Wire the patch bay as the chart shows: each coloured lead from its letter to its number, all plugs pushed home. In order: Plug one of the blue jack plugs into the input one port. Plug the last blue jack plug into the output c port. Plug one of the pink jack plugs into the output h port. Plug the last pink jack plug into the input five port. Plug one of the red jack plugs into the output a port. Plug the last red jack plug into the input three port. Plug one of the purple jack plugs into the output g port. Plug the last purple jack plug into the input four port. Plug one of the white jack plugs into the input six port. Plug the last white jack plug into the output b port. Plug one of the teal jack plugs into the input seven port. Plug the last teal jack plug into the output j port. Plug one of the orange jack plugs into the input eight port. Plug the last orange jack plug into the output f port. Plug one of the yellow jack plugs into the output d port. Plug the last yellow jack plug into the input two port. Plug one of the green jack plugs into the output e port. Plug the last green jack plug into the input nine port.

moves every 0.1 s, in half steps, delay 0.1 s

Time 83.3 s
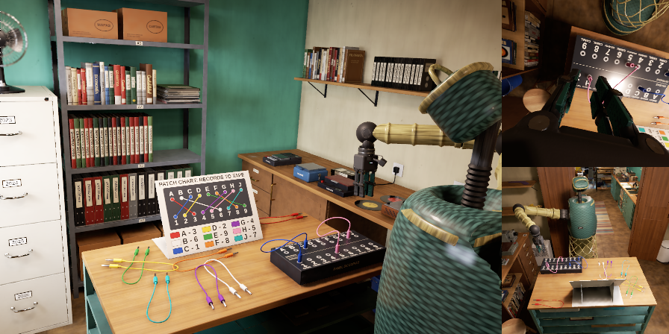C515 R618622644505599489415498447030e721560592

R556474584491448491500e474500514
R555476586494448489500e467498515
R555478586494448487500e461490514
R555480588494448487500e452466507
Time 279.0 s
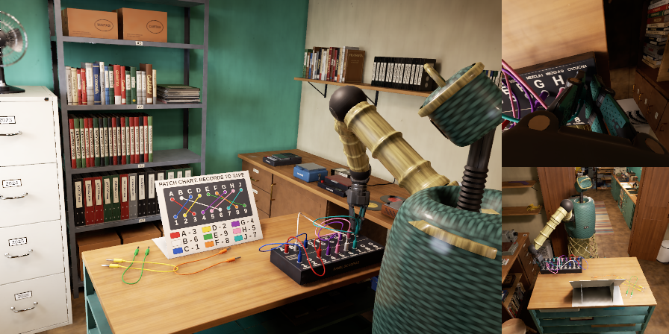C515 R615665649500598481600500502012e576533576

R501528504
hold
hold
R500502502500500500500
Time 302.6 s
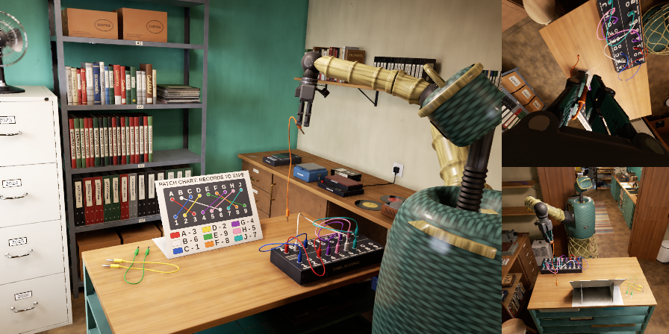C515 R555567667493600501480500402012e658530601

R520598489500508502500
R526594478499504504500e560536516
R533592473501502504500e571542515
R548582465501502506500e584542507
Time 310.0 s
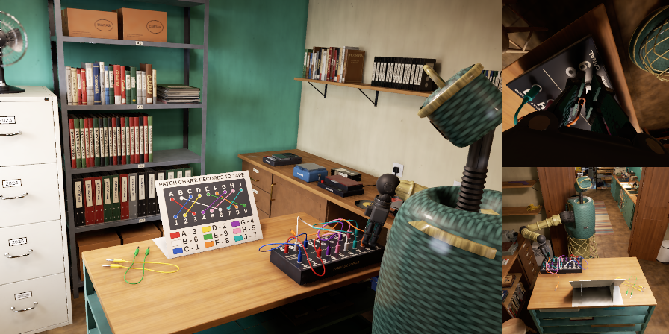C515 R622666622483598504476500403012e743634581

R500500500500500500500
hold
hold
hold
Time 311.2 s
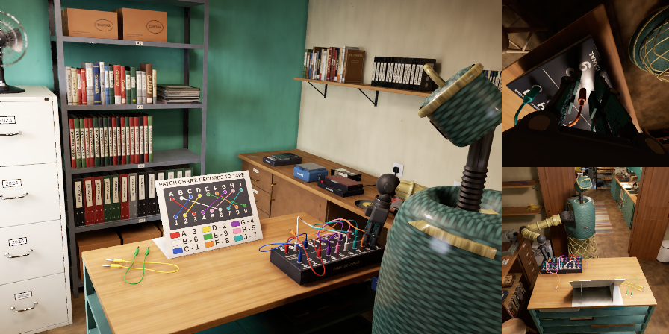C515 R622666622483598504476500403024e743634581

hold
R502498498500500498500
R506494499501500496500
R508468499501498496500
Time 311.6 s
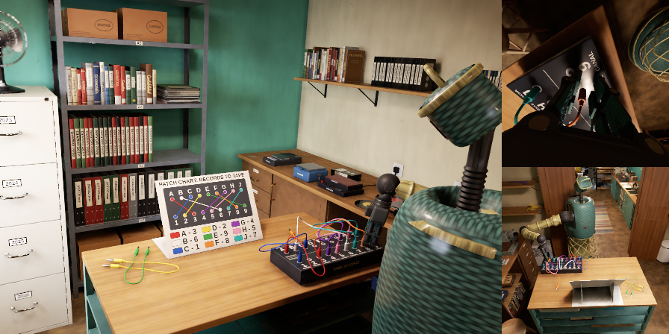C515 R623666622484599504476500403023e743634581

R504436501499494496500
R489412508499486496500
R471404518499476494500
R449418528500464490500
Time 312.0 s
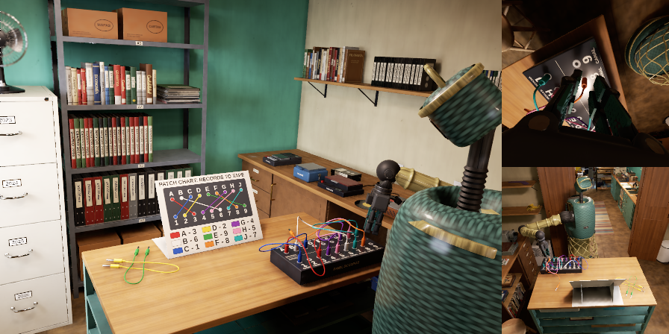C515 R621648624487599502487500401023e739624588

R432438536500456488507
R423456541500450488500
R419468542502446488500
R419478542504444486500
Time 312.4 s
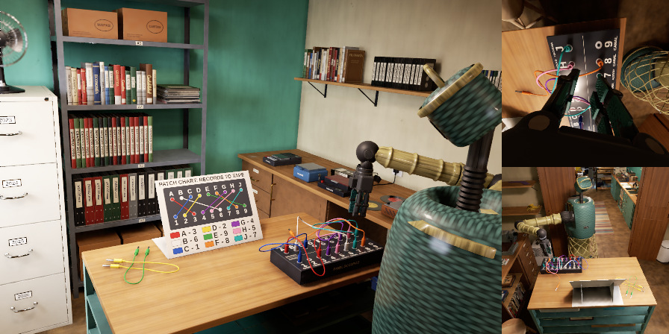C515 R604638632497600499524500403031e722596603

R417484540506444487500
R417488540508442489500
R419492540510442489500
R419494540511442492500
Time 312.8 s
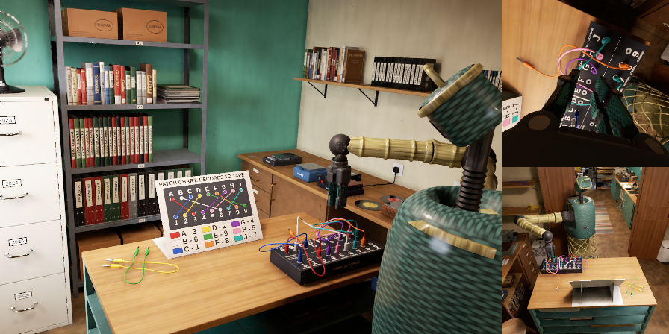C515 R586635641507600505563499423030e699575611

R417496538511442492500
R416498535513442492500e416464519
R416498535515440494500e423476516
R415498537515440496500e429478511
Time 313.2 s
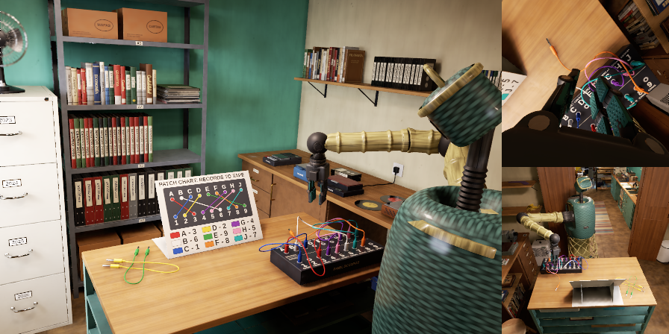C515 R567635649509598517591499458030e679566616

R416498535514442498500e436482508
R414498533516442500500e442488507
R414498533516442500500e446494508
R412498535516442502500e450500508
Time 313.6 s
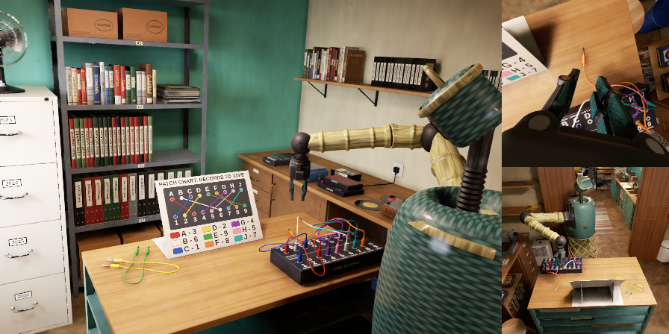C515 R548634656501596529600499501030e665562617

R407500536515442504500e452502507
R412500535515448506500e456508507
R418498532513456506500e461510506
R431506528509464505500e465512507
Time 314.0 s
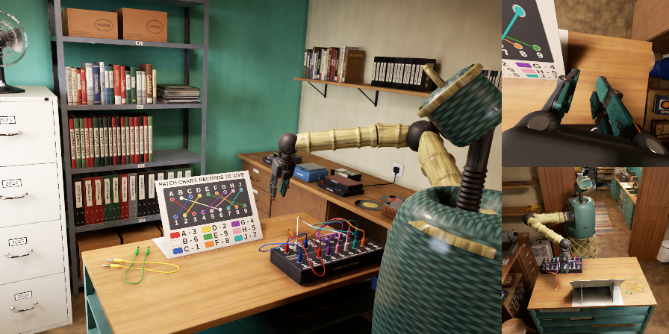C515 R528634664486592536592499539030e653563619

R444514522507474505500e471514506
R465518515503486505500
R487518508501494504500
R498512502
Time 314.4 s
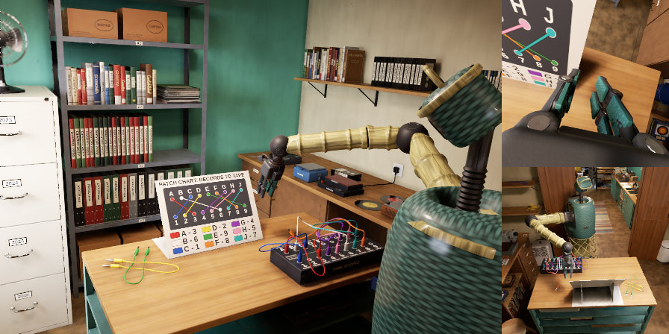C515 R519638667479591536586500551030e647565620

hold
hold
R502486500
R504474501502500500500
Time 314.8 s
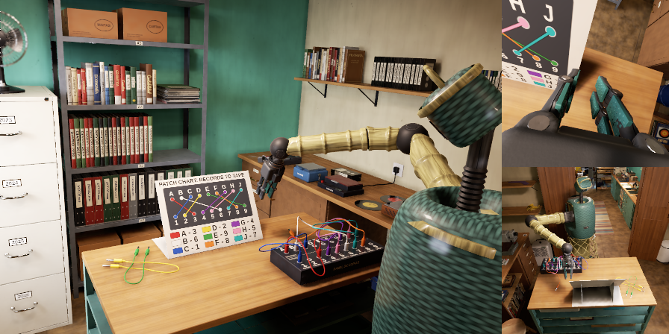C515 R519637667478591536586500551030e648565619

R518460501508506503500
R536454502515512508500e548486493
R562466504528520513500e576494494
R586490507538528516500e590506494
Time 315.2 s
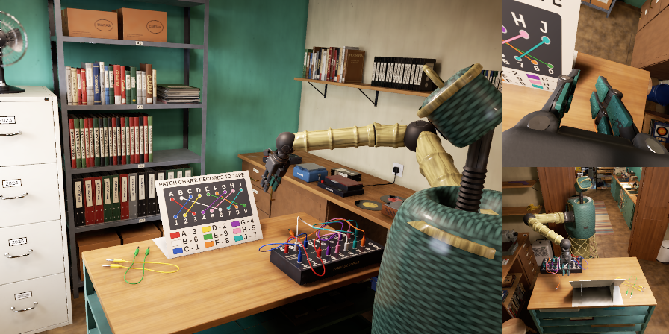C515 R528629668477584549590500543030e658562618

R596508509544530517500e588516494
R594522509545530513500e569528497
R574556506535524510500e544536503
R552592504523516506500e515544510
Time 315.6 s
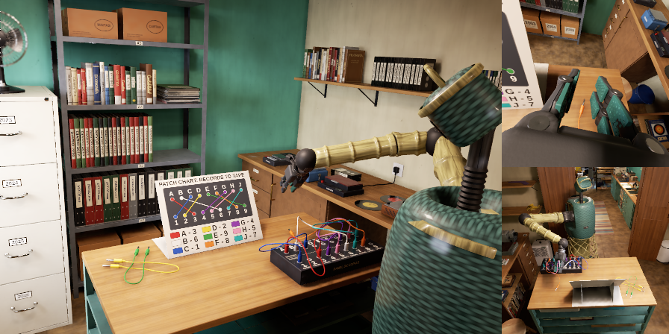C515 R547634670481563576597501524030e674568618

R534612503514510500500e498542514
R518618501506504499500e481542515
R508610499e477538515
R504598499502502500500e474536514
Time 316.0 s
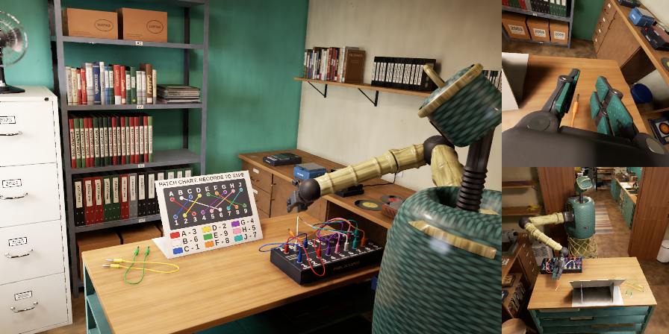C515 R552659671484557580598500519030e671578621

R502580498e478528511
R502564498e485522508
R500540498e487516506
R500522498
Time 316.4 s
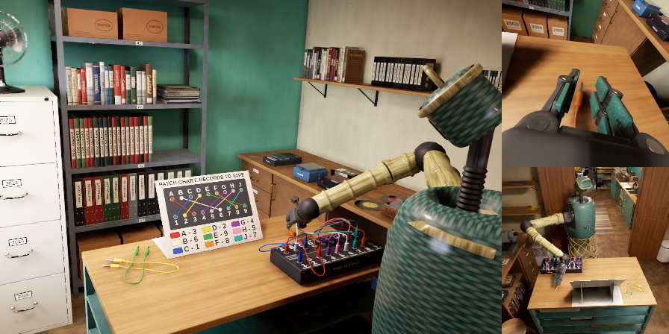C515 R552674671485557581598500518030e667583623

R500508498
R500504498
hold
hold
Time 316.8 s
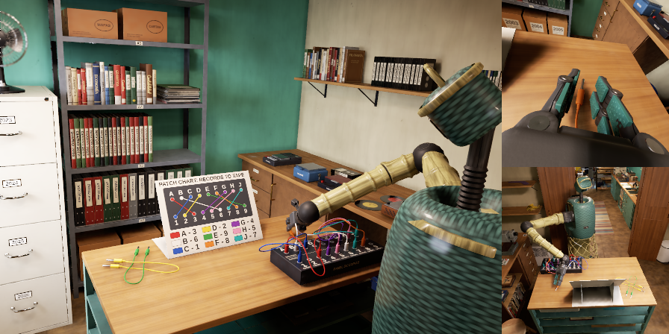C515 R552676671485557581598500518031e666583623

hold
R500502500500496500500
R499506504500494500500
R499510504500496500500
R498510500
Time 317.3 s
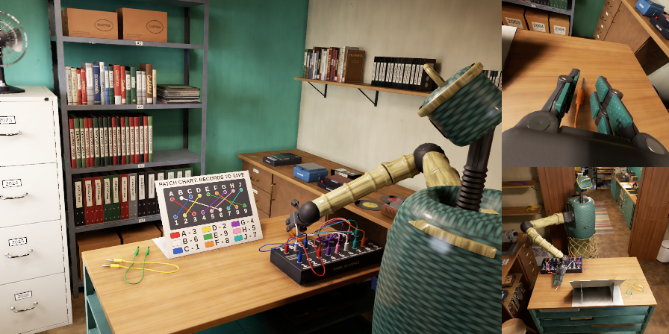C515 R552677671483557580598500521030e667584623

R498510498
R500510498
R500510498
R498510500
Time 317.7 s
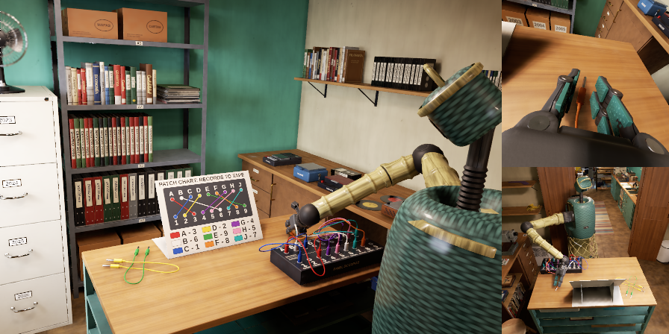C515 R552679671482557580598500521031e666585623

R498508500
R500510498
R500498498
hold
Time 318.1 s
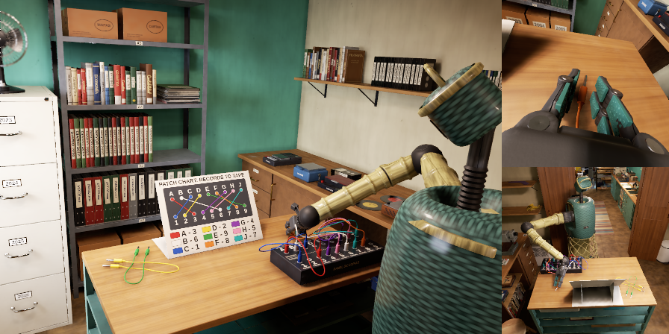C515 R552680671482557581598501521030e666585623

hold
hold
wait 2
R500500500500500500469
hold
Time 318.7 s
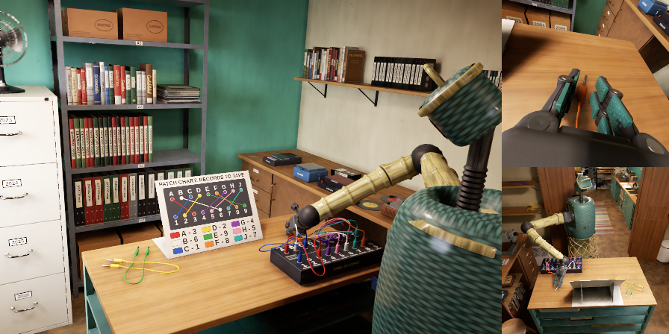C515 R552680671482557580598500521030e666585623

hold
hold
hold
hold
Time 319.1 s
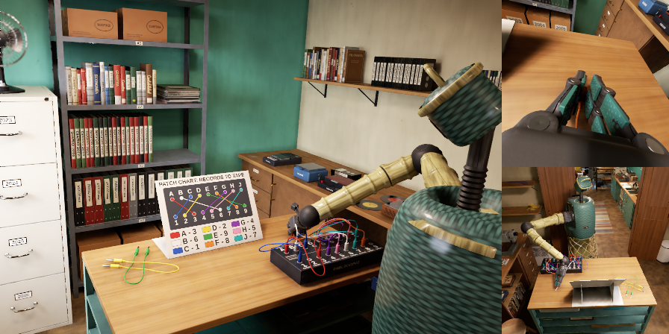C515 R552680671482557580598500521012e666585623

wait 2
R500488498
R500476498498500498500
R498454500
R498434500496502497500e517478493
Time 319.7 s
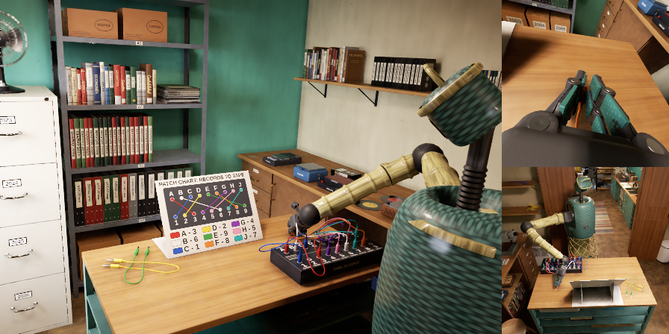C515 R552677671483558580598500521012e667582623

R500410502492506499500
R501396504486510498500
R501388506478518497500e504450486
R501392508470526495500e492452489
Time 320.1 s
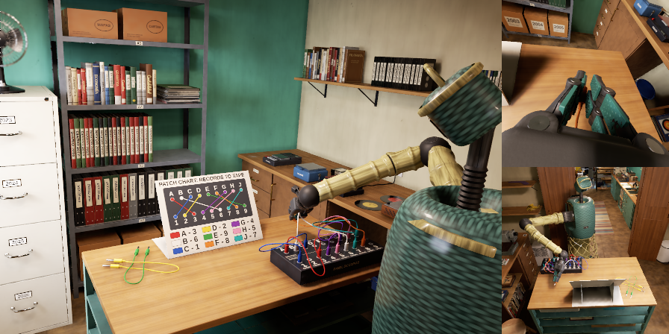C515 R553657672488564576599500516012e671573620

R504404511464534496500e477454490
R507418509462540500500e469462493
R507436507461544502500e466474497
R509450505463546504500
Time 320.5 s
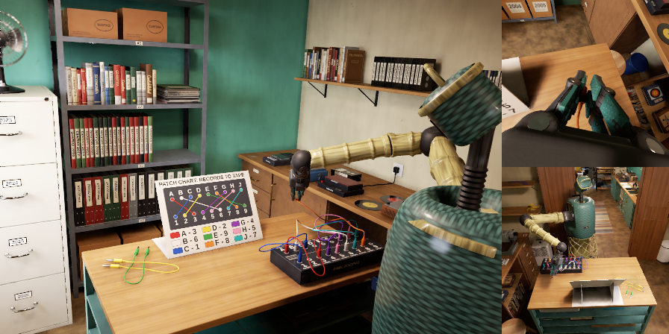C515 R554637674505582556599500490012e666565618

R514462504466550509500
R516468500470552510500
R517474497474554512500
R517480493478556513500e498506502
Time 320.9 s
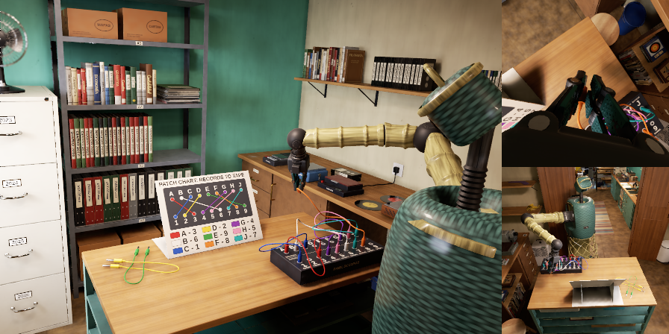C515 R557629675515594529589500454012e662563618

R520484491484556512500e506510503
R520488489488558512500e512508502
R519490483490558511500e520506499
R517492480492558511500
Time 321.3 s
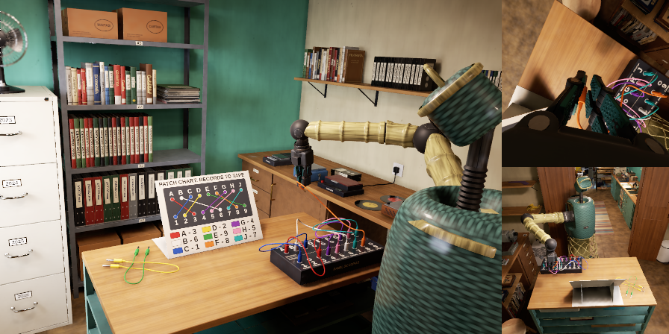C515 R562626673514598511560500420012e665565618

R517494480494560511500
R518496478495560509500
R518496475497558508500e533508497
R516496474499558508500e537510496
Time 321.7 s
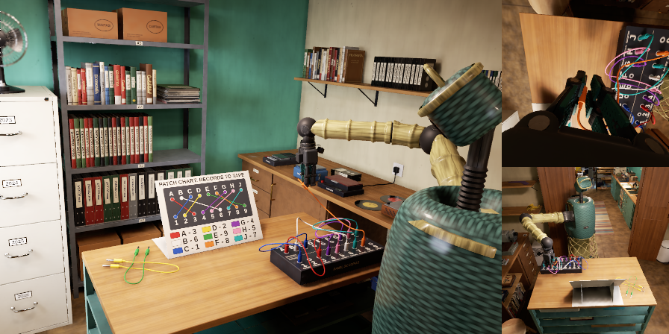C515 R566626669509600501519500402012e672566618

R514498474501560506500e535506493
R515500472501560506500e535506493
R513500470501560506500e533504493
R513498470501560504500e531504493
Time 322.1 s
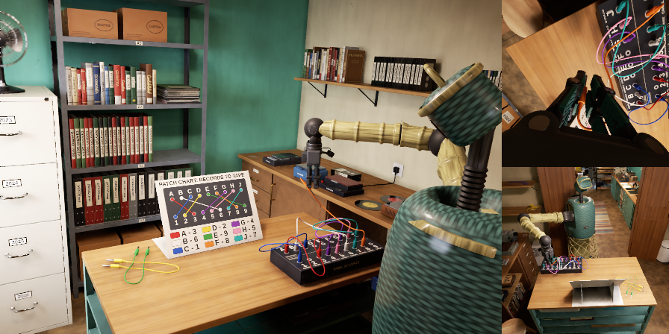C515 R569625663503600500473500404012e680567616

R511500469501560504500e531506493
R511500469503560505500e532502491
R511500467504560503500e530502490
R509498467504560503500e526502492
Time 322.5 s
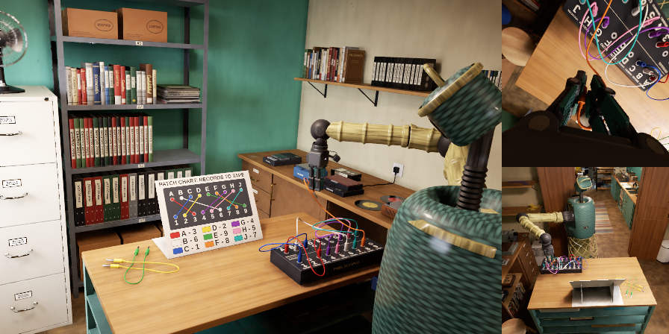C515 R572626656499600501433500426012e687568614

R509500467506560503500e526502492
R509500469506560503500e524500492
R507500467508560501500e519500493
R507502467508560501500
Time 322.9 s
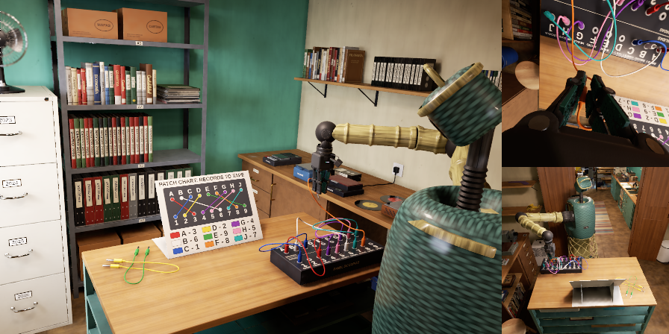C515 R574626649498600506407500464012e692568612

R508504465510558502500
R510504465512558500500
R510502463514558498500
R510504461517558495500e494486497
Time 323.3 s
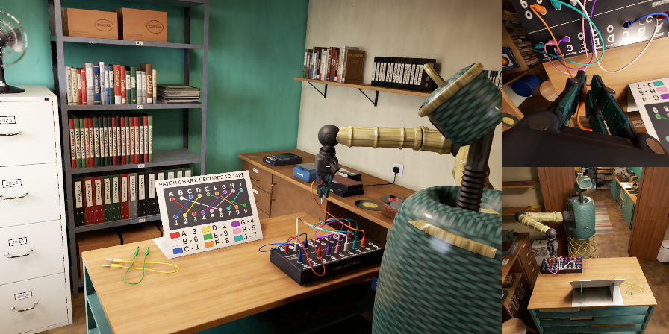C515 R576627642502599515400500509012e694565611

R512508459520556491500
R514512460524552490500
R515516458529548484500
R515524454529544480500e443456503
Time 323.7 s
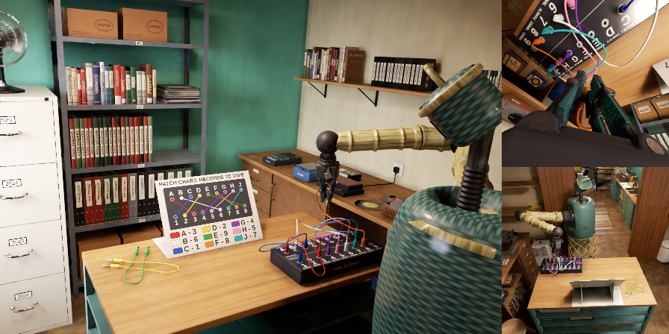C515 R579629633516595528412500548012e688559610

R514536460528534478500e434468508
R513546468523524479500e434474508
R509550479514516486500e446486508
R504546486507508493500e464498509
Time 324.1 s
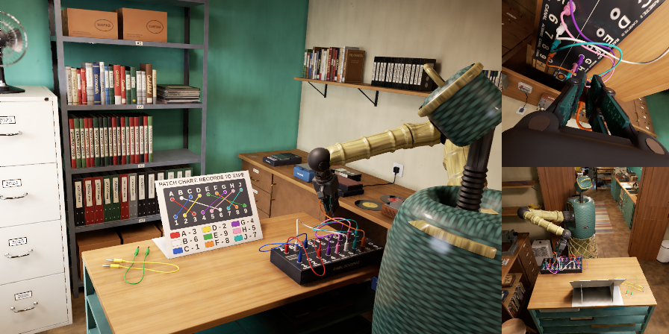C515 R583638625537584540426500567012e675553612

R503534492503502496500e481504507
R501520496502500498500e491506505
R500508498e498504502
hold
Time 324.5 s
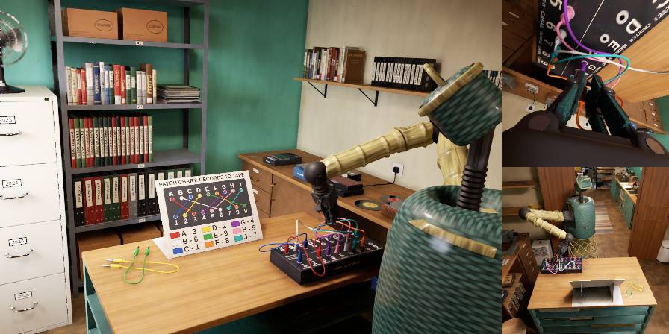C515 R583645624540582541428501569012e672554613

hold
hold
R499506504
R499512508
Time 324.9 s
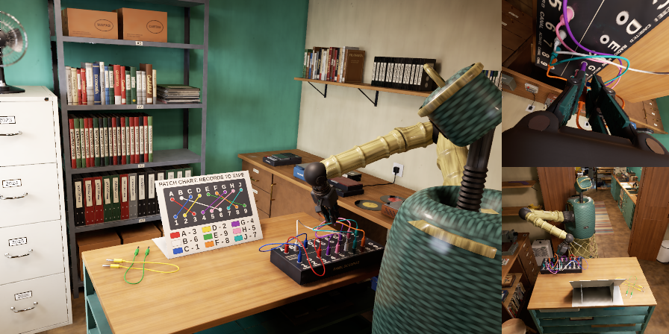C515 R583645624540582541427500569012e672554613

R498522512
R500532514500500502500
R500540514
R500542512e490522511
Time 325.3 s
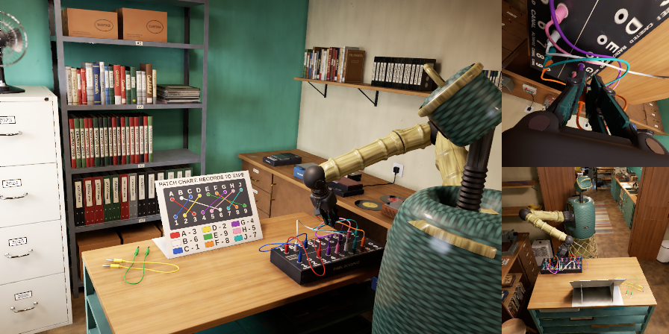C515 R583651627540582541428500569012e670557614

R499542504e488520510
R497540493e485514508
R494524477e481506505
R490506462e479500503
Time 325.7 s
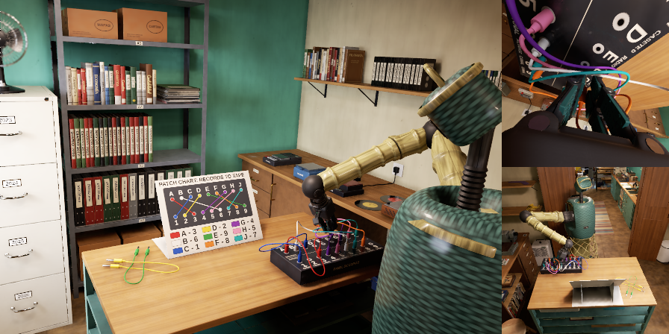C515 R583660627540582541428500569012e667560616

R486498457
R486498459
R490498470
R495498481
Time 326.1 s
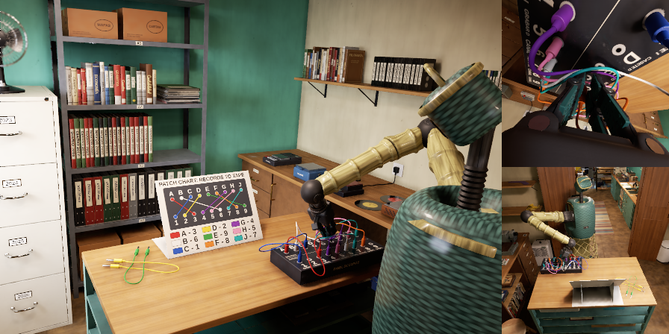C515 R580660619539582542427500569012e662558616

R498500490
hold
R501500506
R504498515
